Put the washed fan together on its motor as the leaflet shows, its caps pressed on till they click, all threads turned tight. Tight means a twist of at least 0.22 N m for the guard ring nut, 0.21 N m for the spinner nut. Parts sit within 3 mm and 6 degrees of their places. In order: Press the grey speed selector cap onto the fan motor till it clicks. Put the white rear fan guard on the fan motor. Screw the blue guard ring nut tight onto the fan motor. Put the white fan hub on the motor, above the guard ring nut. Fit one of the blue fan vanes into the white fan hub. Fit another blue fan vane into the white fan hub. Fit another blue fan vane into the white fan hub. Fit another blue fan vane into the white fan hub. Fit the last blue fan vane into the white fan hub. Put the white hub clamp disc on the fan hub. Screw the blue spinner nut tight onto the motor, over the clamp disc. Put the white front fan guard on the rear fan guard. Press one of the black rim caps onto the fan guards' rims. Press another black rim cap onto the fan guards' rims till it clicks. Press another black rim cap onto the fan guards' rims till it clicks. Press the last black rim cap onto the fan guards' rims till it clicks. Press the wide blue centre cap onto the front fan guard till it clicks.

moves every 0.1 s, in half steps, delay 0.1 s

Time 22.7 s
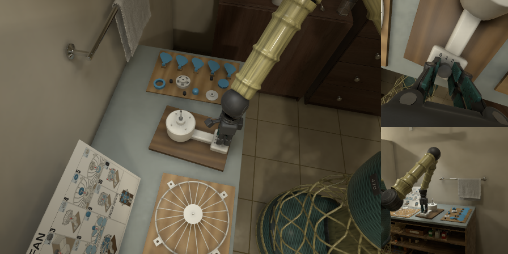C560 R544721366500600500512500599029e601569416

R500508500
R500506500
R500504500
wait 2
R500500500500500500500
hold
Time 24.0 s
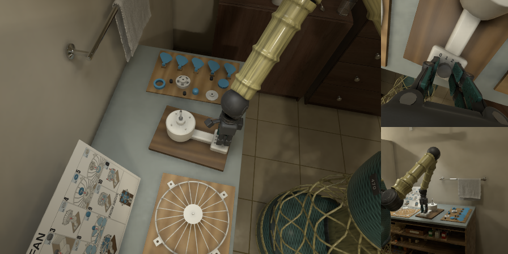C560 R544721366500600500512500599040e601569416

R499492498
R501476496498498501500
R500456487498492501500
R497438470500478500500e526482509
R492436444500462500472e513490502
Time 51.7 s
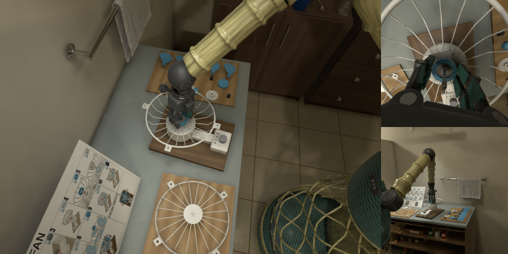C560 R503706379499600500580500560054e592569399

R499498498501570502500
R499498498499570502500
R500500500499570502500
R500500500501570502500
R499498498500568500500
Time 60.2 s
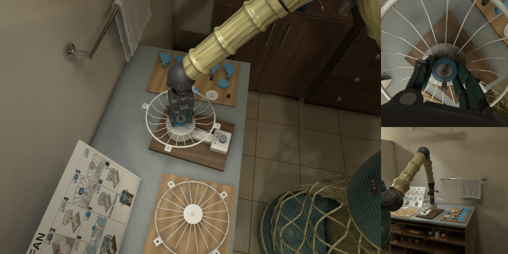C560 R503707379500600500600500503053e589565384

R502498499501612502500e492488419
R501498498501614502500
R501498498501614502500
R501498498500614500500e491502413
R501498498500612500500
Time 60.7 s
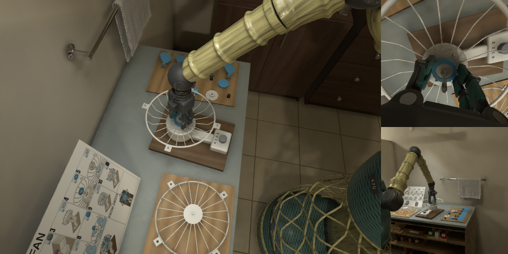C560 R503707379500600500550500413053e587564362

R502498499502604499500e490510419
R502498499500584500500
R500498500500564500500
R500498500500554500500
R502498499500550500500e494516439
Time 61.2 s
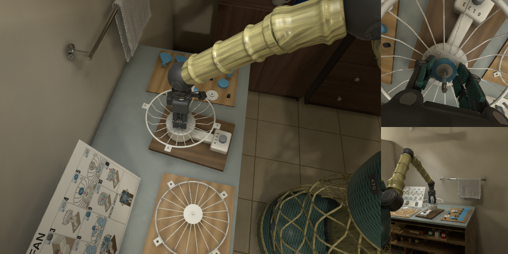C560 R503707379500600500477500403052e585567346

R500498500500530500500
Re497508476
R500498500500500500500
hold
R500498500500500500511
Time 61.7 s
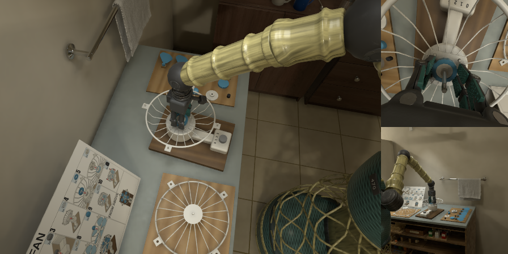C560 R503707379500600500464500407052e584569339

hold
hold
hold
R502500499500492500500
R502500499500452500500
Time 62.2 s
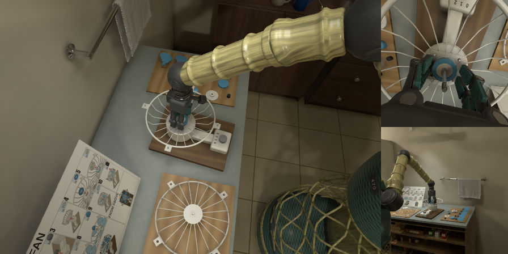C560 R503707379500600500466500406064e584569339

R502498499502408499500e509480566
R500498500502388499500
R500498500500386500500
R499500498500386500500
R500500500500386500500e509492587
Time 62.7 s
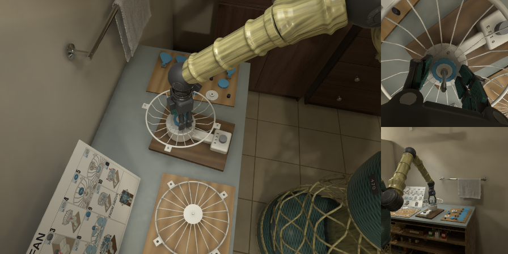C560 R503707379499600501560501420064e587564359

R500500500499386498500
R500498500499386498500e509500587
R500500500500386500500
R502500499500386500500e511510586
R502500499502386499500
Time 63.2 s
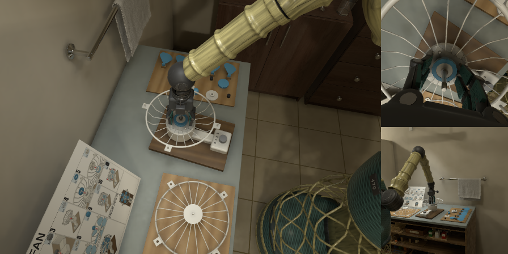C560 R503707379500600500599500516064e589565382

R500500500502386499500e510520583
R499500498500388500500
R500500500499388498500
R500500500499386498500e508532577
R499500498500386500500
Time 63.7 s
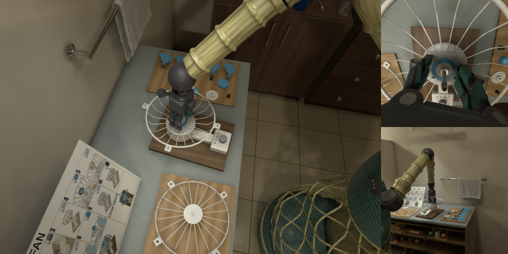C560 R503707379500600501533499594064e592572404

R500500500500386500500e509538572
R502500499502386499500
R500500500500386500500e508540562
R501500498500386500500e506544561
R500500500500388500500
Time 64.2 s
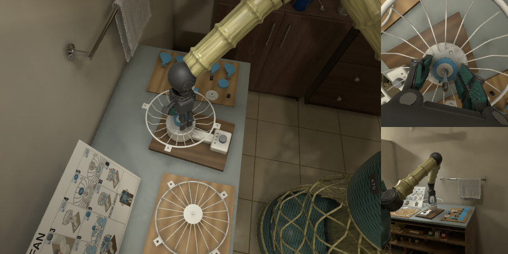C560 R503707379500600501432499573064e594582421

R502500499502390499500e506542546
R499500498502392499500
R499500498499392498500
R499498498499392498500e505538536
R502500499500392500500
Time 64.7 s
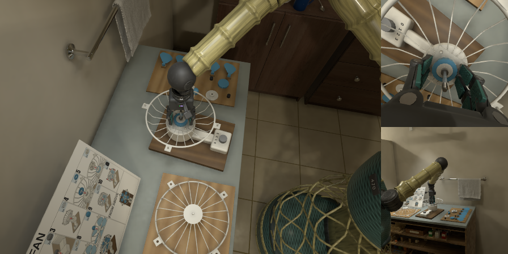C560 R503707378500600501402500479064e595593432

R502500499500392500500e505534530
R501500498500394500500
R499500498500420500500e501526518
R500500500500462500500
R500500500
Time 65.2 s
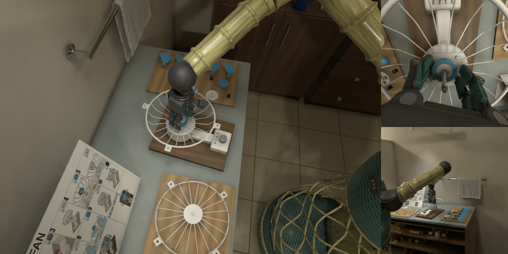C560 R503707378500600500445500416064e596600438

hold
hold
R500500500500500500460
R500500500500500500460
R500498500500500500460
R502498499502500499490
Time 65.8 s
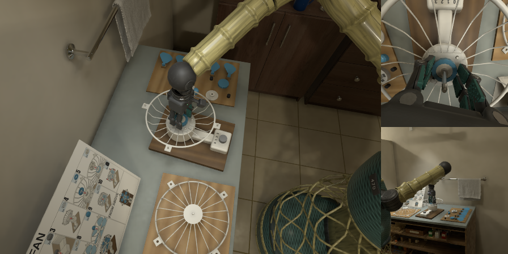C560 R503707378500600500445500416054e596600438

R502500499500524500490
R502500499500568500490e498482486
R502500499500598500500
R502500499500606500500e496468474
R502500499500608500500
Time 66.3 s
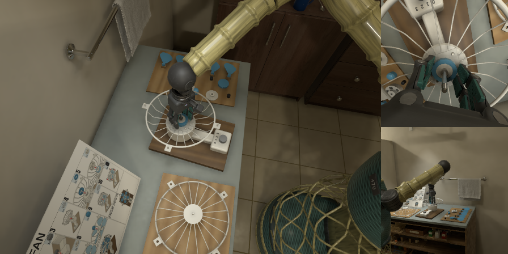C560 R503707378500600500411500455054e595595433

R502500499500610500500e497464470
R502500499500610500500
R502500499500610500500
R502500499501612502500e497458457
R502500499501614502500
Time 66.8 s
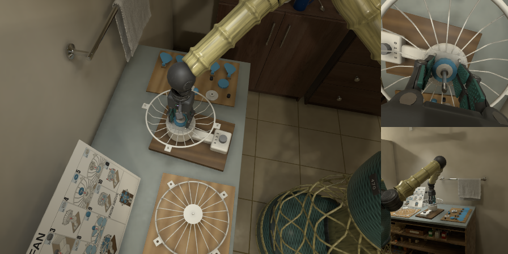C560 R502707378500600500415500553054e594585423

R504500501500614500500
R504498499500614500500e495458443
R504498499502614499500
R504498499500614500500
R504498499500614500500e492464431
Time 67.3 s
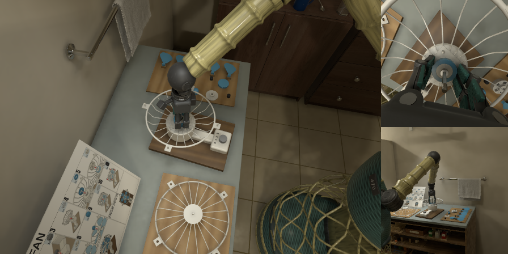C560 R502707379499600500506500600054e592573407

R504498499500614500500
R504498499500614500500
R503498497500614500500e490474424
R503498497498614501500
R504498499498614501500
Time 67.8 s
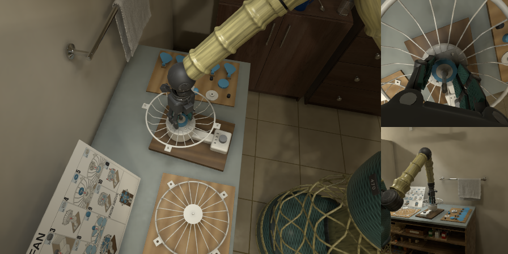C560 R503708379500600501590500543054e590566388

R503498497500614500500
R503498497500614500500
R501498498500612500500e492494417
R501498498500612500500
R501498498500614500500e491502415
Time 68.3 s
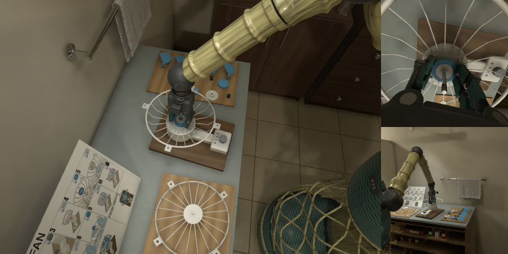C560 R503708379500600500581500442054e587564366

R501498498500614500500
R501498498500602500500
R501498498502572499500e494510445
R502498499502544499500
R502498499500532500500
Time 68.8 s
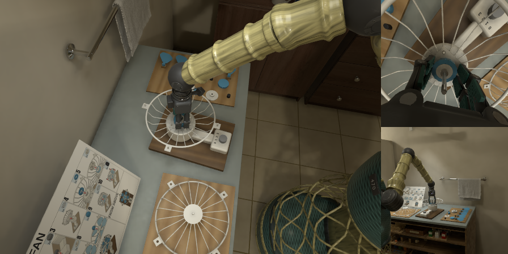C560 R503708379500600500508500400054e585566349

R500498500500532500500
R499498498500532500500
R499498498500532500500
R500498500500530500500
R500498500500528500500
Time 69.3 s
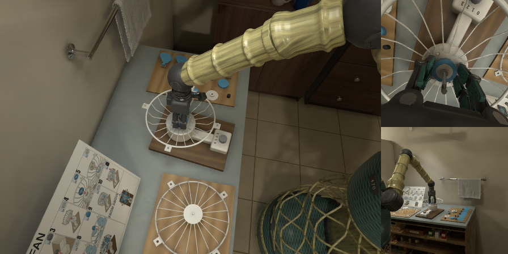C560 R503708379500600500479500402054e584568343

R500500500500496500500
hold
hold
hold
hold
R500500500500502500500
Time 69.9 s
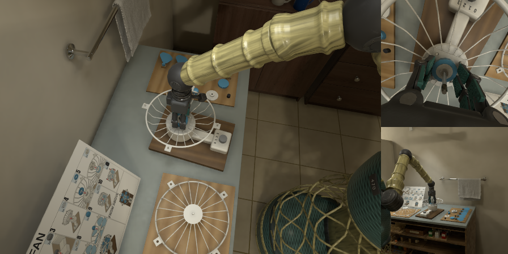C560 R503708379500600500478500403054e584568343

R500500500500504500500
hold
hold
R500500500500504500500
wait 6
R500500500500508500500
R500500500500510500500
R500500500500510500500
hold
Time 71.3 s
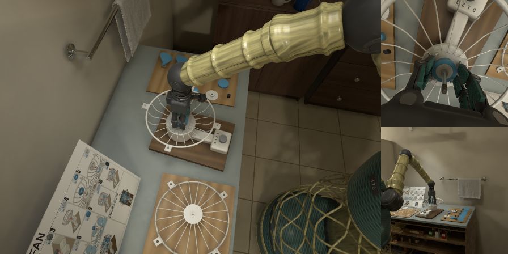C560 R503708379500600500476500403054e584569343

hold
R502500499500506500510
R502500499500506500509
hold
R500500500
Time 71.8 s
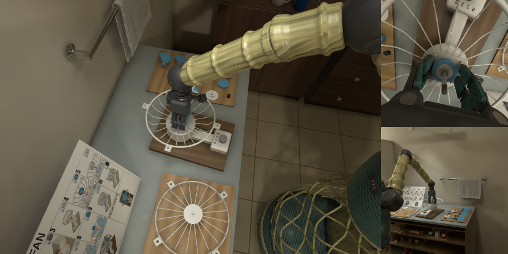C560 R503708379500600500474500404064e584569342

R500490500
R500472500
R500448500
R500426500
R501412510500498500500e535460500
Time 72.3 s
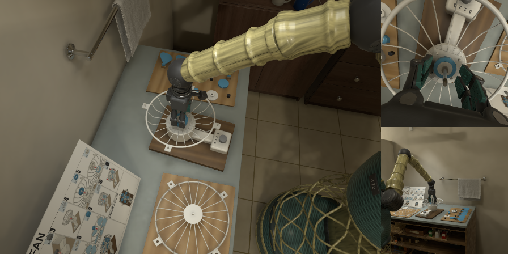C560 R503700379500600500472500404063e588564340

R500408527500494500500e536458516
R502424554500490500483e525468536
R501454581500484500500e512482559
R500486598500482500500e498496576
R499512602499480498500e487508583
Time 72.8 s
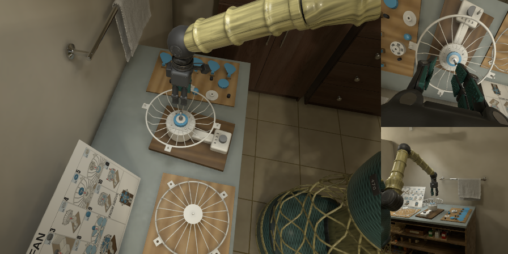C560 R503681393500600500482500402046e594557352

R501522602500480500500e485516584
R501524602500482500500e487520583
R503526599500480500500e487524581
R501528600502480499500e489524581
R500534598502482501500e489530581
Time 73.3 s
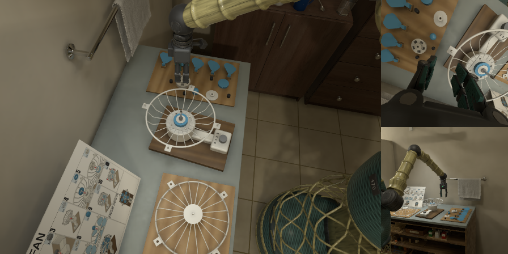C560 R503687421501600499501499400046e590563376

R501542594501482502500
R503556580500484500500
R501572566500488500500
R500584548502492499500
R500584527502494501500
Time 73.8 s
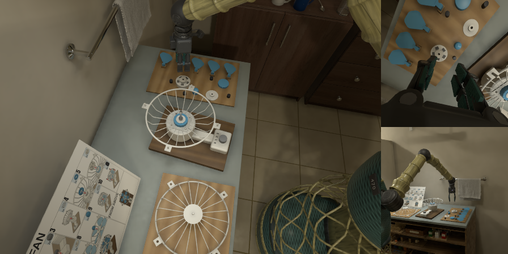C560 R503703443501600499515499401046e585575393

R501572510
R501554502
R500532500
hold
R501500498
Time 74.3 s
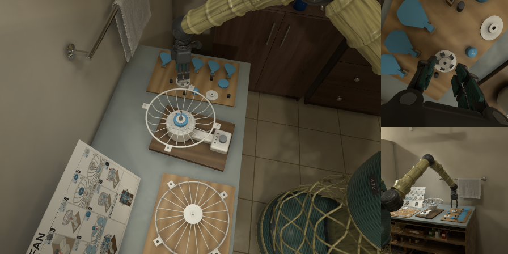C560 R503719446501600500517500401046e581583396

hold
hold
hold
hold
R502510499
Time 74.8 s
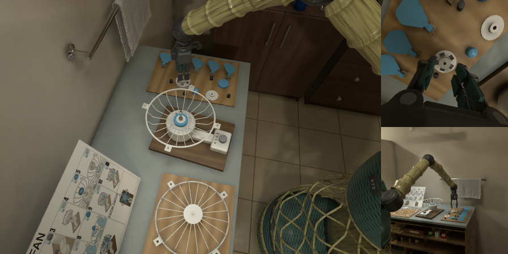C560 R503718446500600500517500401046e581582396

R504522499500502500500e498510513
R504532501e496516516
R504536501498502501500e493520511
R502532499e491518505
R499522498e493514504
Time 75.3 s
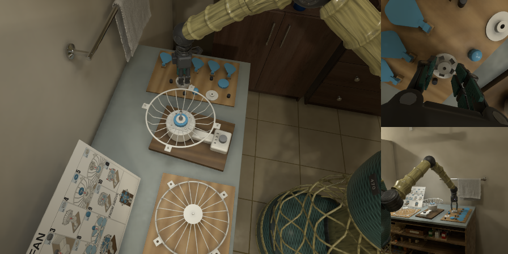C560 R504726446500600499515499401046e579587399

R499510498
hold
R502498499500500500460
R502500499500500500460
R500500500500500500460
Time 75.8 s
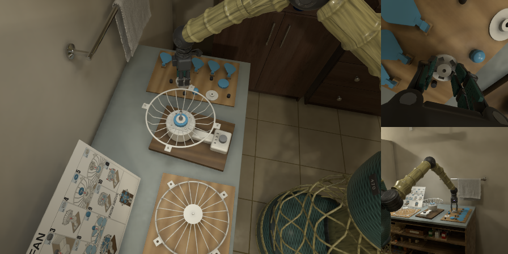C560 R504728446500600499515499401030e579588399

R499500498500500500470
hold
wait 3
R500480500
R499458498
R500434494500498500500
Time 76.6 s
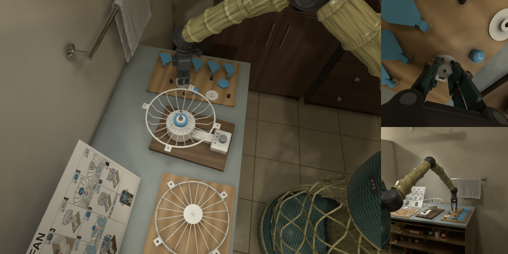C560 R504725446500600499515499401029e580585398

R502418485
R501406475500494500500
R500404465500492500500e533440469
R500408452500490500500e533442465
R498416438499488498500e532446459
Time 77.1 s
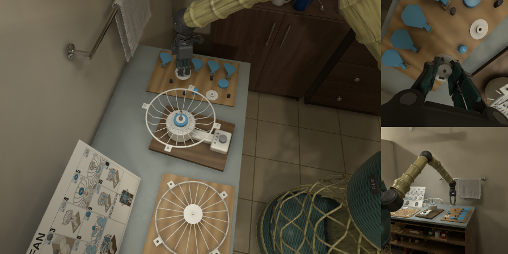C560 R504702440499600500520500402029e588570390

R497426426501484498500
R499436419499482498500
R499444413500480500500
R498450409500480500500
R498456404499480498500e524466455
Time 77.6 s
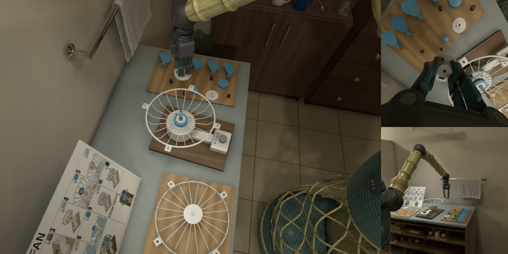C560 R504684418500600500536500407029e595557376

R498456402499478498500
R499456406498478501500
R498458404498480501500
R498466402500478500500
R498482404500478500500
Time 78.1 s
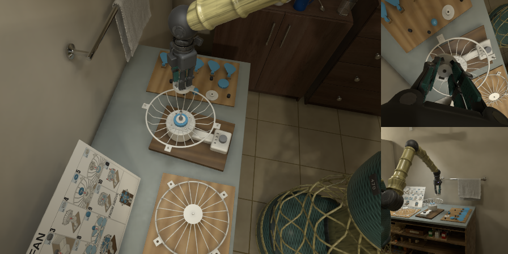C560 R503673392500600500554500416029e602550363

R499520427499484498500e497502478
R499554456498490499500
R499560482
R499546496
R499520498
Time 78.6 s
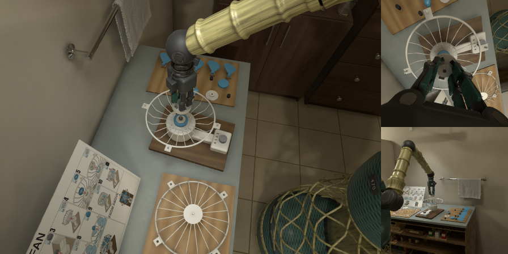C560 R503682379501600500563499422029e598553360

hold
hold
hold
hold
hold
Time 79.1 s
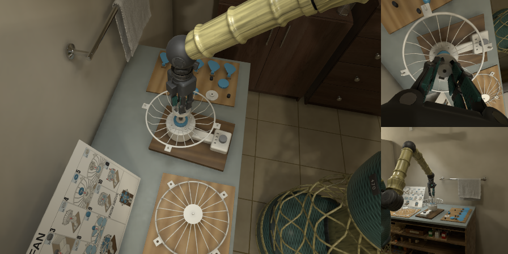C560 R503683378501600500563499422029e598553360

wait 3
R500502500
R500506500501502502500
R498510501
R498510501502502499500
R500510500502502499500
R500508500
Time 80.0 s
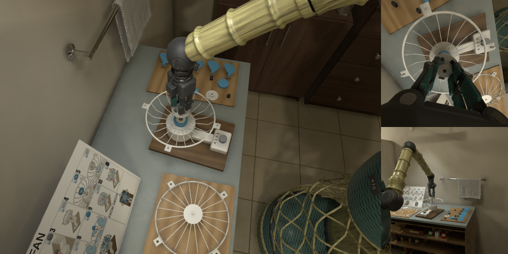C560 R503685379500600500561500421029e596554359

R502508501
R502508501
R500510500
R499510498
R499510498
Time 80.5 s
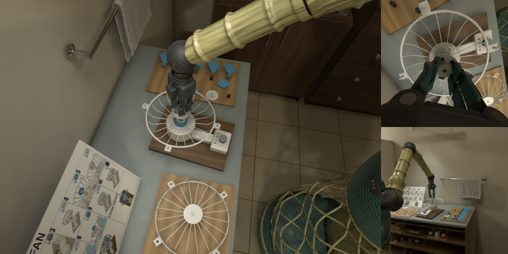C560 R503688379500600500561500421029e595555359

R500510500
R502512499
R502512499
R500510500
R500510500
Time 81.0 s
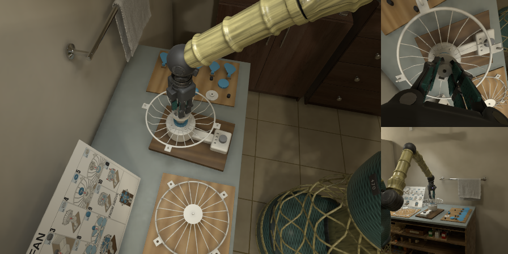C560 R503691379500600501561500421029e594557359

R500510500
R502510499
R502510499
R500510500
R500510500
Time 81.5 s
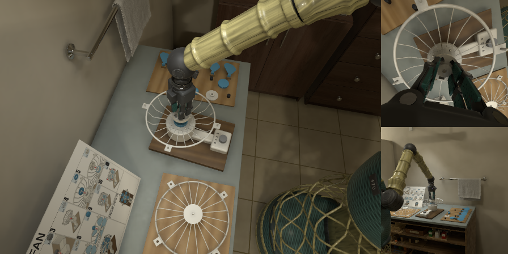C560 R503694379500600501561501421029e592558359

R500510500
R501512498
R501512498
R500510500
R500510500
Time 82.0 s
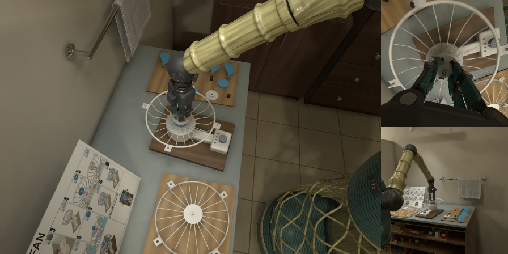C560 R503697379500600501561501421029e591560359

R500510500
R500508500
R500508500
hold
hold
R502506499
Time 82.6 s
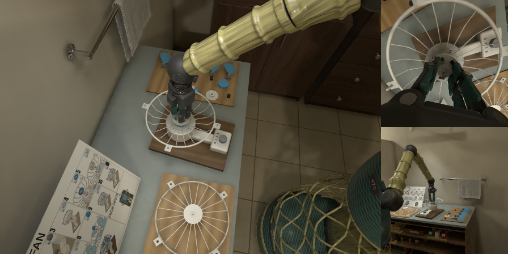C560 R503699379500600500561500421029e590560359

R502504499500502500511
hold
R500504500500500500500
hold
R499494498
R499478498e512488505
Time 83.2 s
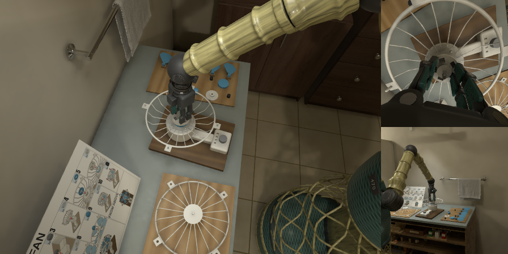C560 R503699379500600500561500421040e590560359

R500456500
R504428505
R510412512500496500481
R527424536503490497500
R549454565506484492500e537468533
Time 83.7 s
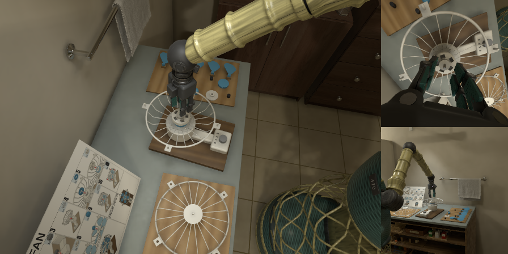C560 R504683381500600501563501422033e600551360

R559492585505478490500
R563520592506476492500
R565532591508476491500
R564528587510476491500
R562528588510476493500e512498538
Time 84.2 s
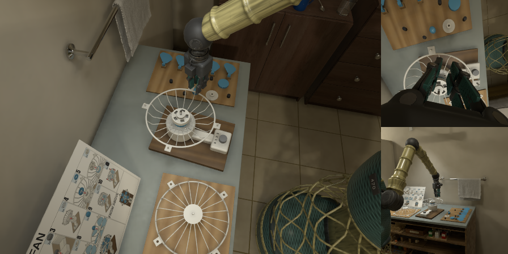C560 R520684404506600507577500437021e605548373

R562530590510478493500e512500540
R565530591510478493500e509500537
R562530590511476495500e508500535
R562528588511476495500
R564530589511476495500
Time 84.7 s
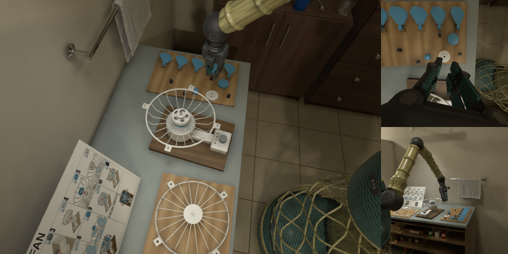C560 R538692429509598518589500455021e608548384

R563530592511476495500
R562532590511476495500e503508530
R561540586513478496500e493514527
R555550578513480496500e479524519
R540568557510484497500e464536519
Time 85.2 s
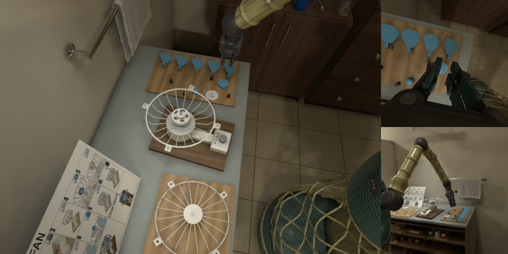C560 R555702453508595529597499475021e608551393

R524580537504490499500
R510570518
R504550505
R501524498502500501500
R501506496
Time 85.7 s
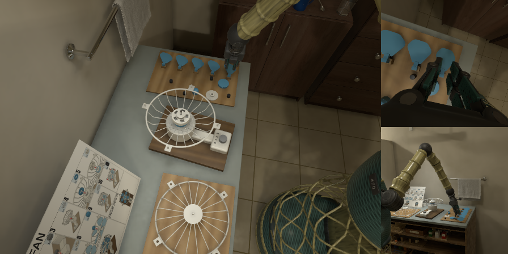C560 R559719460508595532598498481021e598561396

hold
hold
R500500500
hold
hold
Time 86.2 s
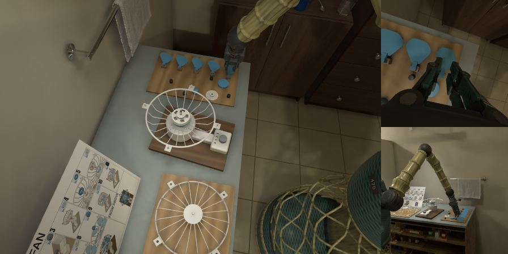C560 R559719460507594532598499482021e598561396

hold
R502516499
R501532498
R501538498500502500500
R499532498
R500518500
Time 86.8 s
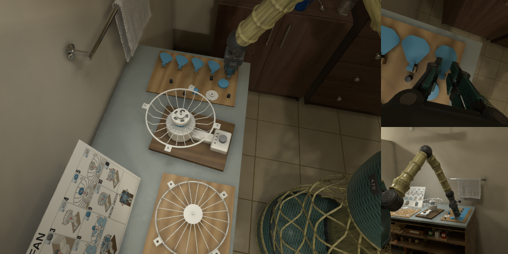C560 R560725460507594532598499481021e593566396

hold
hold
R499498498501500502479
hold
hold
